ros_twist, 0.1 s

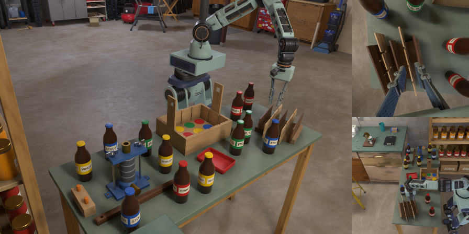R 538 -6 164, -1 0 -100, -97 -23 1, 26. Base. Camera 1082 -1294 779, -60 63 -49, 71 70 5

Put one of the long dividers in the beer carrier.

twist: {linear: {x: 0.013, y: 0.050, z: -0.111}, angular: {x: -0.01, y: 0.00, z: -0.10}}
gripper: {position: 0.026}
cmd_vel: {linear: {x: 0.000, y: 0.000}, angular: {z: 0.00}}
